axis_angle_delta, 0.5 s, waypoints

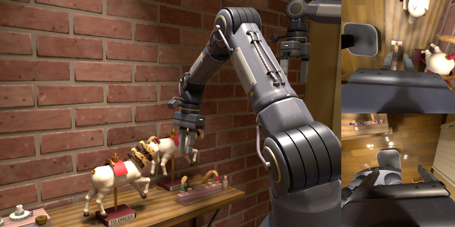R 331 -219 424, 0 0 -100, 0 -100 0, 110. L 532 81 185, 0 14 -99, 100 0 0, 30. Base. Camera -218 725 423, 79 -61 -12, -61 -79 2

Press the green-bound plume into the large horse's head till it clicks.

right position: 0.0 0.0 0.0
left position: -0.6 -0.1 -6.2; rotation: 1.00 -0.03 -0.05 4.0
base: 0.0 0.0 0.0
